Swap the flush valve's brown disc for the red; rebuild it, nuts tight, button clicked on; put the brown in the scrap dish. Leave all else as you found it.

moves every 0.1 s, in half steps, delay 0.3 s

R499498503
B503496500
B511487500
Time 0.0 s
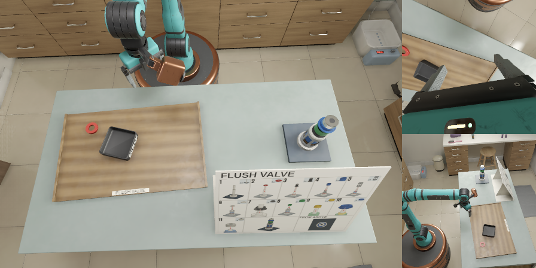C569 R452661372500600500580500560110

B522474500
B531464500
B535458500
B534459500
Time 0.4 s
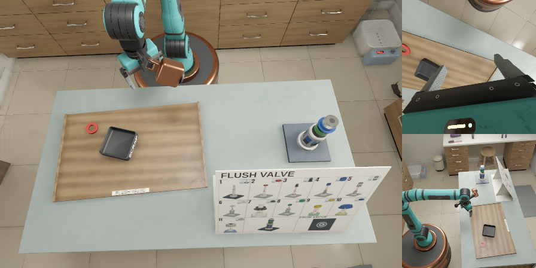C569 R451660366500600500580500560110

B529465500
B521475500
B510488500
hold
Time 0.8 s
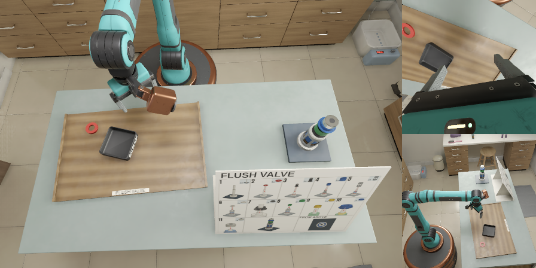C569 R446661344500600500580500560110

hold
R501498502
hold
hold
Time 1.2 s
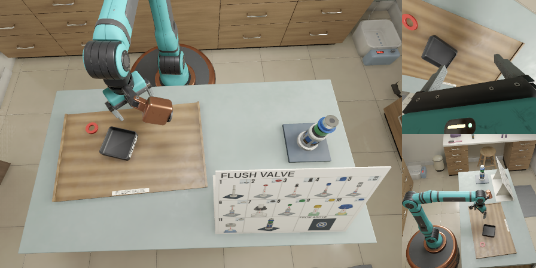C569 R445660342500600500580500560110

hold
R519488500500494500460
R543478497500486500500
R585466491500476500500
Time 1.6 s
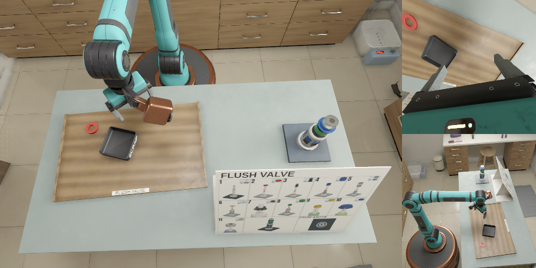C569 R445661341500600500580500560110

R623460487500472500500
R651458483500470500500
R666458481500470500500
R672460483499472498500
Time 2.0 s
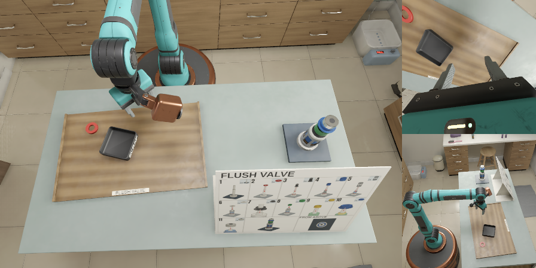C569 R455657340500600500574500568070

R674462482499472498500
R676464482499474498500
R676466482499474498500
R678468481501474497500
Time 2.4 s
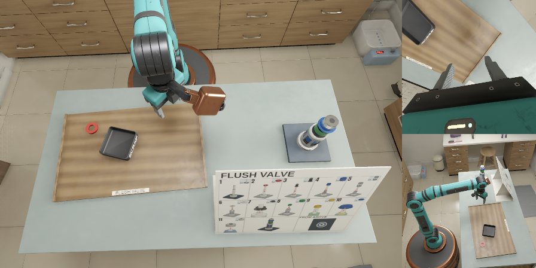C569 R480651336499600500562501578070

R677468480501474497500
R677470480501474497500
R677472480499474498500
R676472482499474498500
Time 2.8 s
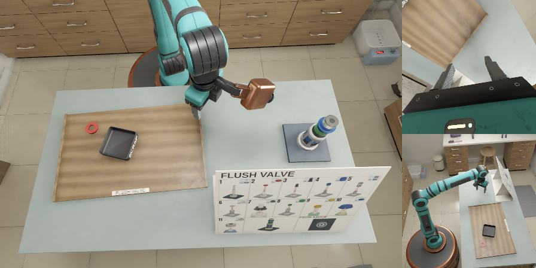C569 R507646333499600500551500586070

R676474482499474498500
R676474482502474499500
R677476480501474497500
R677478480502474499500
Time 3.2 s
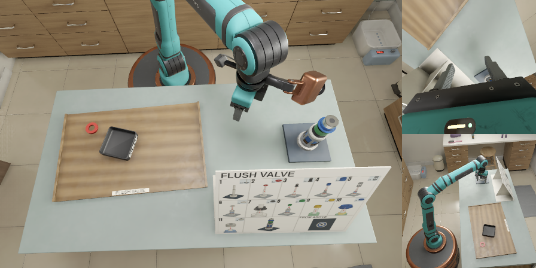C569 R534642330499600500538501592070

R677480480499472498500
R677484480500470500500
R675488481499470498500
R662498482502468499500
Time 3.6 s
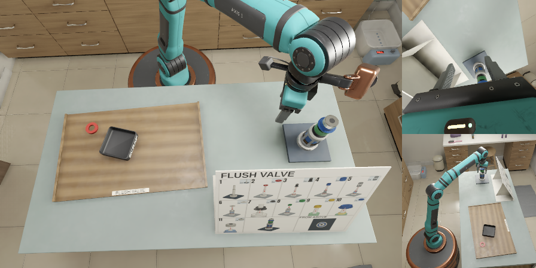C569 R561639326499600500525500597070

R641508485501470497500
R596522489502476499500
R555530495
R520526498500492500500
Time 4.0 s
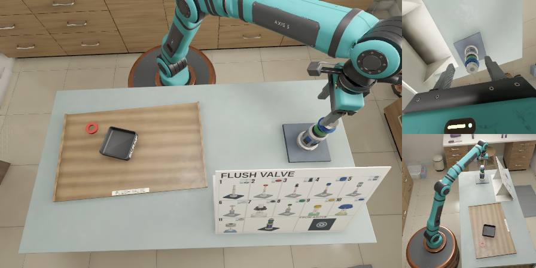C569 R587638323500600500509500600070

hold
R498506501499498498500
R498500501
hold
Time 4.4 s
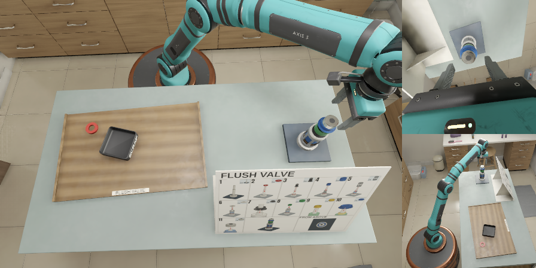C569 R593642323499600500502500600070

hold
hold
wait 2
R497494502
hold
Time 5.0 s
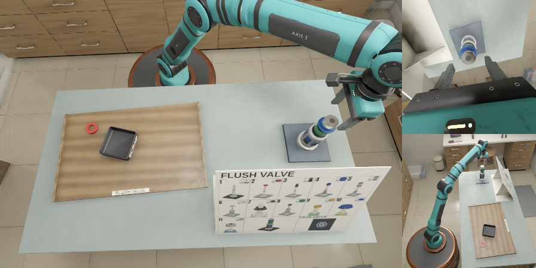C569 R594642323500600500502500600070

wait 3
R497512499
R496526498
R496544498
R497554499
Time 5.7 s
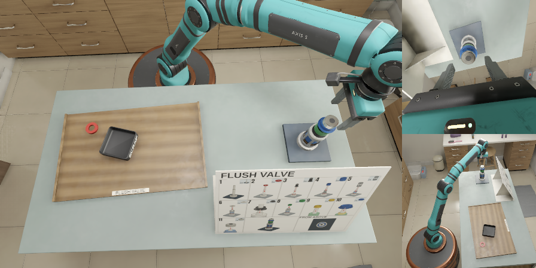C569 R593642323500600500502500600070

R498550501
R498538501
R498520501
hold
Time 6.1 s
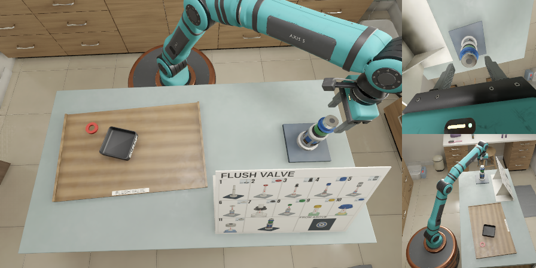C569 R593649322500600500502500600070

hold
R498498501500500500460
R498498501500500500460
R498498501500500500460
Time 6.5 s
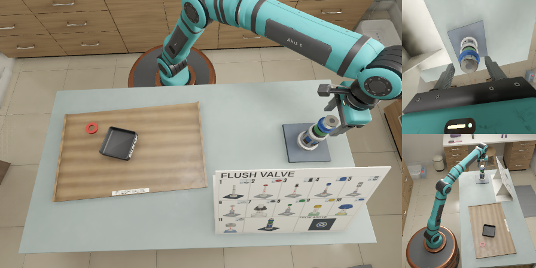C569 R593653322500600500502500600070

R498498501500500500481
hold
hold
hold
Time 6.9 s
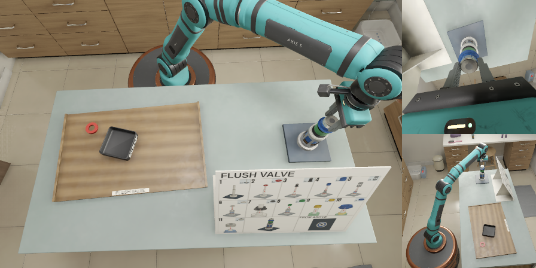C569 R593653322500600500502500600039

hold
R498488501
R498480501
R498468501
R497462502
R497470502
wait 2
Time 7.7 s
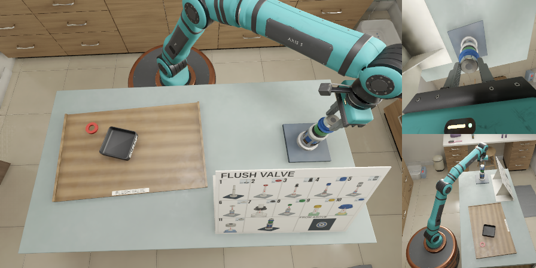C569 R593650322500600500502500600039

hold
hold
R481492511500504500500
R458488523500508500500
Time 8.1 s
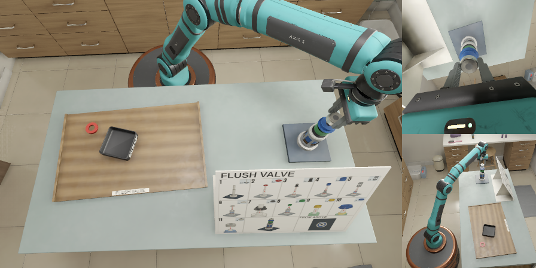C569 R593647322500600500502500600039

R416494543500510500500
R383506561500512500500
R358524574500514500500
R348538580500514500500
R347548583500512500500
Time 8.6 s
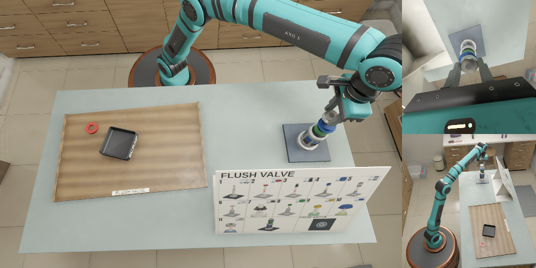C569 R587647326500600500505500600039

R349556582500512500500
R350562581500512500500
R352568580500512500500
R354576576500512500500
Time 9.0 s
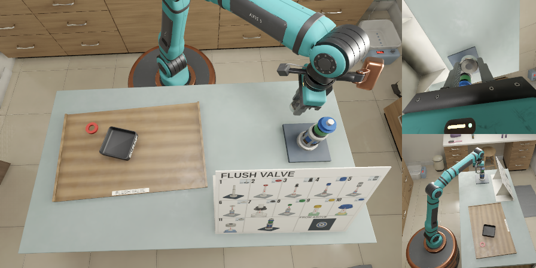C569 R564653338500600500512500599039

R361584575500512500500
R366596572500512500500
R375608568500512500500
R393622560501512502500
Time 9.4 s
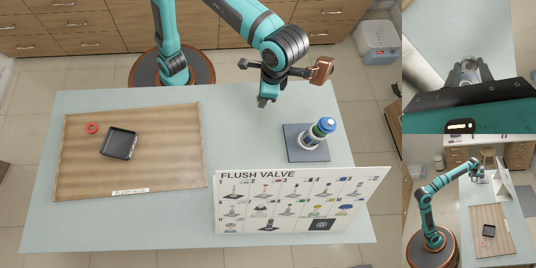C569 R541664349500600500519500598039

R414632547501510502500
R444620531499508503500
R466600518
R485568509
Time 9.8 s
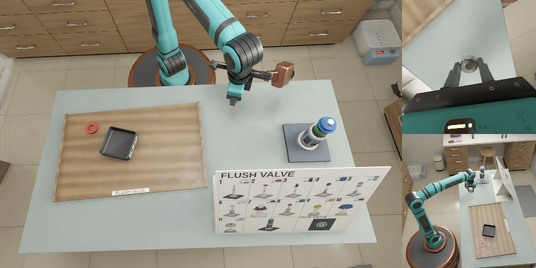C569 R523681359501600500525500597039

R496544505
R499522503
hold
hold
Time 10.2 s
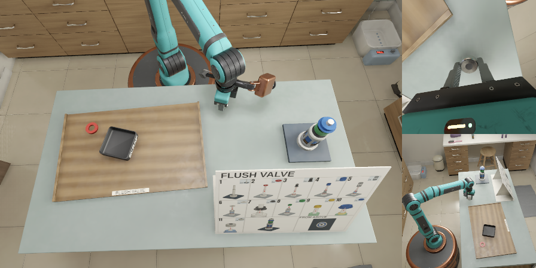C569 R517696362499600500528500596039

hold
hold
R498500501500500500525
hold
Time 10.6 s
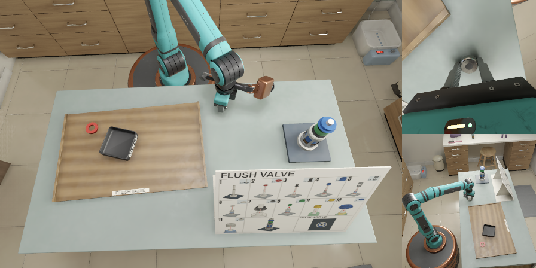C569 R518698362500600500528500596039

hold
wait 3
R499494503
R499474503
R503448501
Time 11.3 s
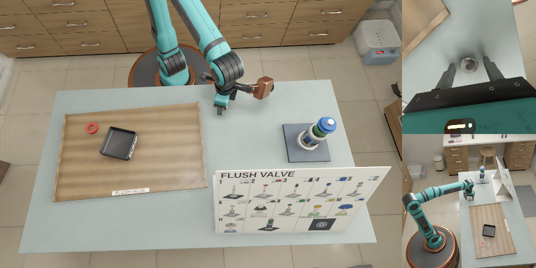C569 R517699362499600500528500596064

R516408492499506498500
R535380481499512498500
R564366466500518500500
R589370453500522500500
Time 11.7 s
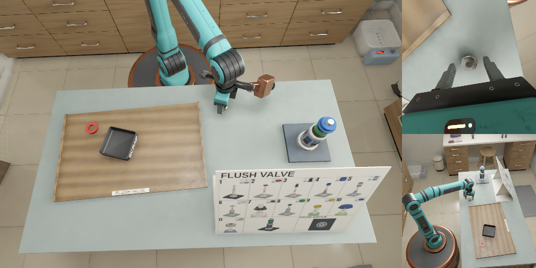C569 R518693362500600500528500596064

R612380442500524500500
R625390436500524500500
R634400431500524500500
R637406429500524500500
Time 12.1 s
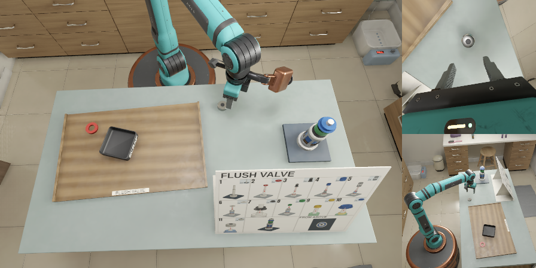C569 R529673356500600500538500592064

R640414427500526500500
R645420427500526500500
R647426426499526498500
R650432423499526498500
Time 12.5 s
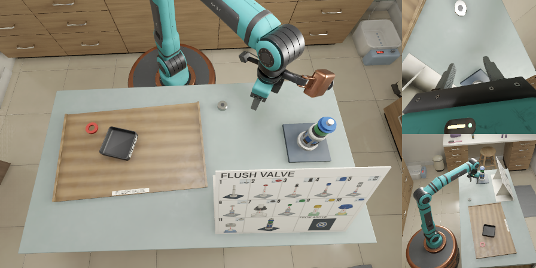C569 R550658345499600500550500587064

R651438421499526498500
R649446422500528500500
R634466431500528500500
R610488443500528500500
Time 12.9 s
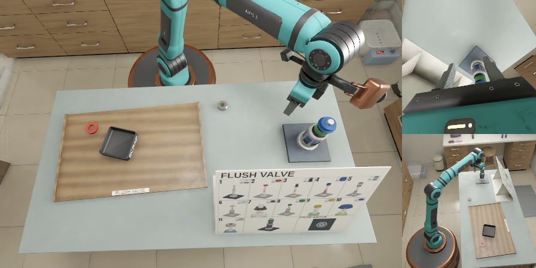C569 R573647333500600500561500579064

R572514464
R537530480
R515530493
R503518498499502498500
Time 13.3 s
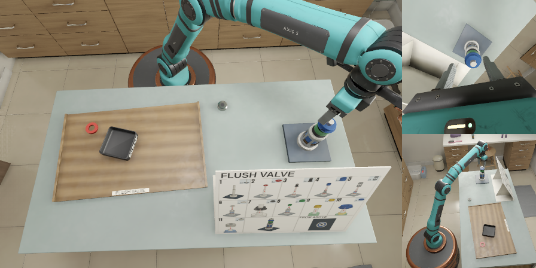C569 R591644323499600500572500570064

hold
hold
hold
hold
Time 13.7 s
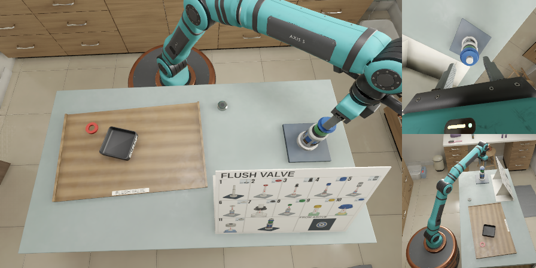C569 R593648322500600500573500568064

hold
R499518503
R499538503
R499550503
R498546501
R498530501
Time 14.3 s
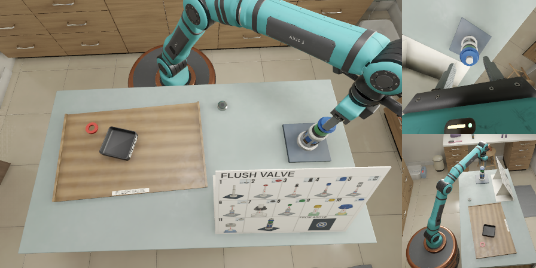C569 R593650322500600500573500568064

hold
hold
R498500501500500500468
hold
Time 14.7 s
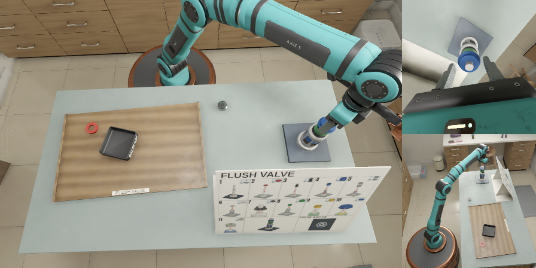C569 R594656322500600500573500568064

hold
hold
hold
hold
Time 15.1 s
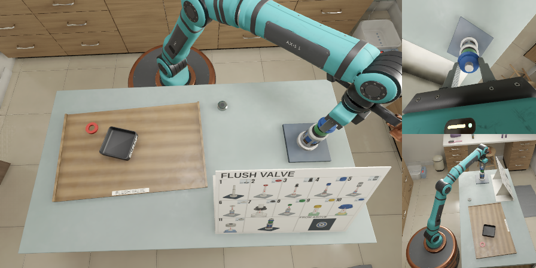C569 R594656322500600500573500568042

R498498501500454500500
R498498501500408500500
R498498501500368500500
R498498501502352499500
R498498501502348499500
R498498501502346499500
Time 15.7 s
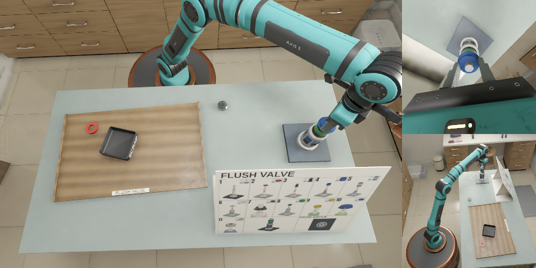C569 R594656322500600500553500585042

R498498501502346499500
R497498502502344499500
R497498502500344500500
R497498502500344500500
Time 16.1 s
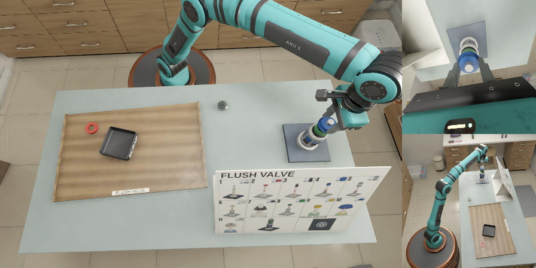C569 R594656322500600500475500597042

R497498502501346502500
R497498502501346502500
R497498502500346500500
R497498502500352500500
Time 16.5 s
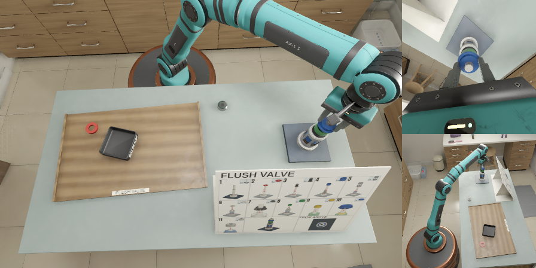C569 R594656322501600500412500547042

R497498502500390500500
hold
hold
hold
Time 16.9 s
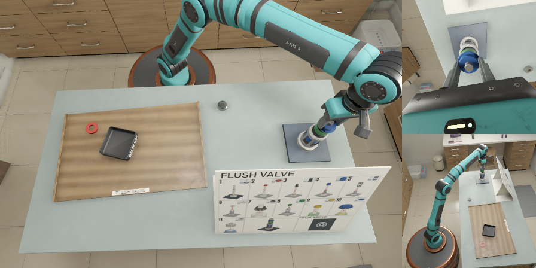C569 R594656322500600501405500468042

hold
hold
R497498502500546500518
R497498502500592500500
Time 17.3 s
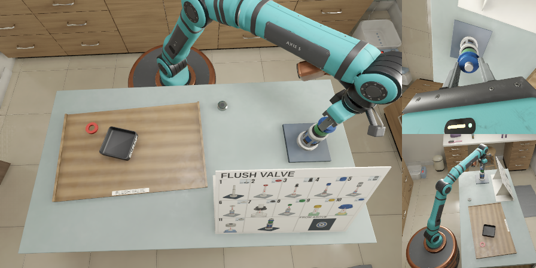C569 R594656322500600501413500451042

R497498502500632500500
R498496501500648500500
R498496501500654500500
R498496501500654500500
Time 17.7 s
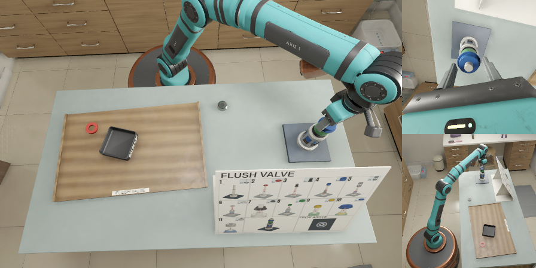C569 R593656322500600500403500475060

R498498501500654500500
R498498501500654500500
R498498501500656500500
R498496501499656498500
